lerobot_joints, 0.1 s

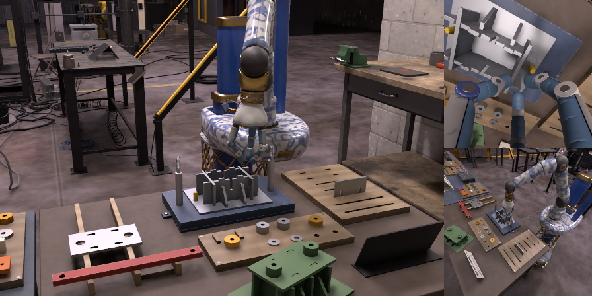R joints 20 27 -7 98 1 54 -113, 488 -216 957, 0 -5 -100, 6 100 -5, 19, tips 0 -18 147, 15 9 147, -15 9 147. Torso joints 519. Base. Camera 1561 -680 1388, -89 32 -33, 34 94 0
{"j1.pos": 20.0, "j2.pos": 27.3, "j3.pos": -7.0, "j4.pos": 97.7, "j5.pos": 0.6, "j6.pos": 53.6, "j7.pos": -113.1, "grip.pos": 14, "thumb_x.pos": 0.0, "thumb_y.pos": -17.8, "thumb_z.pos": 146.7, "index_x.pos": 15.2, "index_y.pos": 8.9, "index_z.pos": 146.7, "middle_x.pos": -15.1, "middle_y.pos": 9.0, "middle_z.pos": 146.7, "t1.pos": 519.1, "forward.pos": 0.0, "left.pos": 0.0, "turn_left.pos": 0.0}

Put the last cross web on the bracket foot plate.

{"j1.pos": 15.9, "j2.pos": 26.1, "j3.pos": -9.0, "j4.pos": 93.2, "j5.pos": 1.9, "j6.pos": 59.8, "j7.pos": -99.3, "grip.pos": 14, "thumb_x.pos": 0.0, "thumb_y.pos": -18.1, "thumb_z.pos": 146.4, "index_x.pos": 15.1, "index_y.pos": 8.9, "index_z.pos": 146.7, "middle_x.pos": -15.4, "middle_y.pos": 9.0, "middle_z.pos": 146.7, "t1.pos": 519.0, "forward.pos": 0.0, "left.pos": 0.1, "turn_left.pos": 0.0}
